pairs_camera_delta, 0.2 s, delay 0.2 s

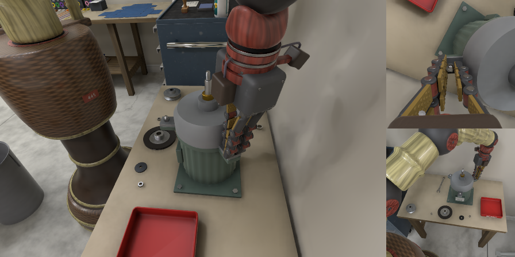R 75 29 401, 1 66 75, -42 -68 60, 12. Camera 1191, -6 -75 -66

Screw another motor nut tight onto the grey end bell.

position x=+0 y=+1 z=+1 rotation rx=-1.9 ry=+35.3 rz=+36.8 grip=-3
